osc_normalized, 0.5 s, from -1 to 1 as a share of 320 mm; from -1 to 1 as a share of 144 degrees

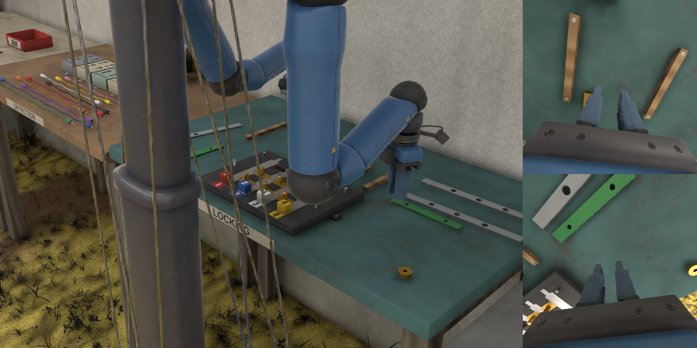R 391 -198 91, 0 1 -100, -44 -90 -1, 21. L 575 297 76, -1 0 -100, -8 100 0, 28. Base. Camera -710 -920 769, 61 65 -44, 73 -68 0

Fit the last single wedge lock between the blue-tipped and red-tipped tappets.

[0.029, -0.114, 0.001, 0.000, 0.002, -0.050, 0.55, 0.155, -0.102, -0.062, 0.000, 0.000, 0.000, 0.40, 0.000, 0.000, 0.000]
